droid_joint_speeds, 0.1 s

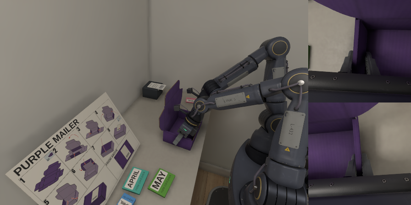R joints -12 18 8 118 -47 38 50, 449 -137 25, 38 1 -93, 3 -100 0, 9. L joints -83 51 -69 110 12 40 14, 445 72 32, 37 22 -90, 2 -97 -23, 25. Torso joints 352. Base. Camera 261 641 628, 40 -74 -54, -88 -48 0

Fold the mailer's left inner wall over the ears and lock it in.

[0.00, 0.01, 0.00, -0.01, 0.00, 0.00, 0.00, 1.00, 0.02, 0.00, 0.00, 0.00, 0.00, 0.01, 0.00, 0.80, 0.001, 0.000, 0.000, 0.00]
